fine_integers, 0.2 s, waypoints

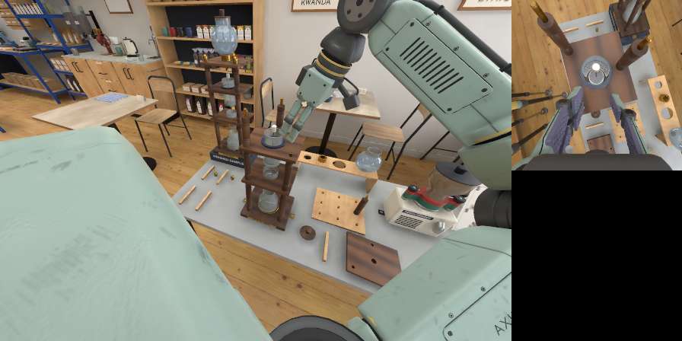R 561 295 399, -6 34 -94, 99 17 0, 46. Base. Head 48 42. Camera 212 62 615, 50 55 -67, 74 -67 0
56055,29509,39944,-18382,-21771,-3286,4554,0,0,0,8326,7300

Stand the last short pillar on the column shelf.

59962,26225,37444,-20285,-20359,-3626,4555,13,6,1,8305,7302
